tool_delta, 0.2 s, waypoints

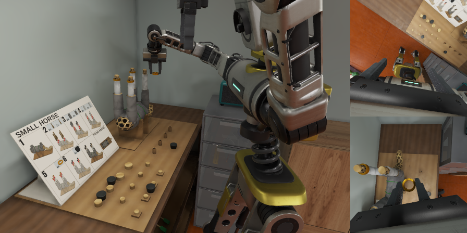R -91 282 1224, 0 92 40, 100 0 0, 34. L 29 66 621, 0 100 0, -5 0 100, 110. Base. Camera 648, 1 40 92, 100 -3 0

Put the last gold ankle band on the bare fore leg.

R534468488500501500497 L500500500 B500500500
